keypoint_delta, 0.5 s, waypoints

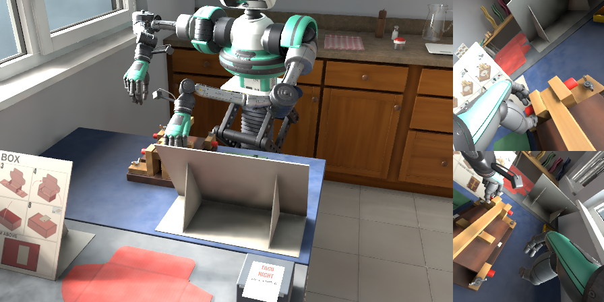R -316 575 1523, 0 100 0, -32 0 -95, 30, tips 15 24 125, 24 70 126, 6 69 125, -10 40 66, -21 39 60. L -171 672 1264, 0 100 0, 27 0 96, 30, tips 15 -25 124, 24 -71 125, 6 -69 125, -10 -41 62, -22 -40 56. Base. Camera 1542, 0 46 89, 100 0 0

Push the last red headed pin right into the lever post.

R500500500501500504498500496t500500500i500500500m500499500r500500499l500500500 L519500478498501496501501505t500500500i501502500m500500500r500500504l501500502 B500500500
